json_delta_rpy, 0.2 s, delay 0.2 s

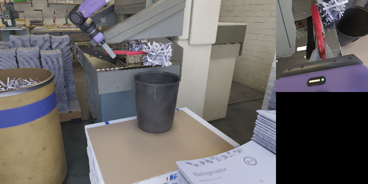R 757 206 954, 60 -15 -79, -26 -97 -1, 22. Camera 162 -736 1158, 60 72 -36, 77 -64 0

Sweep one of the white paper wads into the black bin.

{"arm": {"position": {"x": -3.5, "y": -12.0, "z": 0.2}, "rotation": {"roll": 0.0, "pitch": 0.1, "yaw": 0.5}, "grip": 0.00}}
